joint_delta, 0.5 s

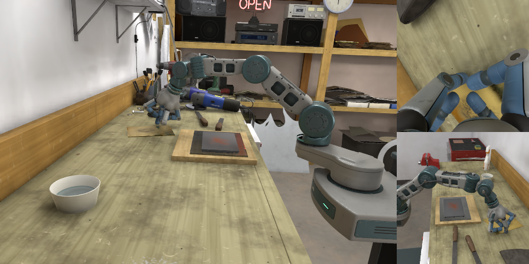R joints 55 -36 47 55 7 50 -132, 739 -369 22, 43 -23 -87, -20 92 -34, 2, tips 0 0 158, 21 0 124, 0 21 125, -21 0 124. Torso joints 519. Camera 528 844 337, 3 -96 -28, -100 -4 4

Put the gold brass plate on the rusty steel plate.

R523445488521506517506501t500500500i500500500m500500500r499500500
